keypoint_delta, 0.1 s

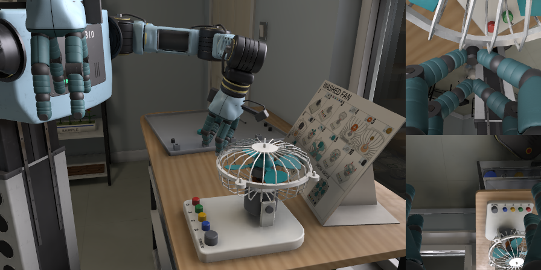R -180 113 457, 0 100 0, -23 -1 97, 112, tips 19 -66 131, 19 66 131, -19 66 131, -19 -66 131. L 31 300 767, -27 95 16, -43 3 -90, 7, tips 19 10 129, 19 -13 130, -19 -5 130, -19 4 130. Base. Camera 483, 0 34 94, 100 -1 0

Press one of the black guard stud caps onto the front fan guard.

R499499500501501501500501501i500500500 L500498500502499507496499495t500487494i500521488m500521486r500478486 B500500500
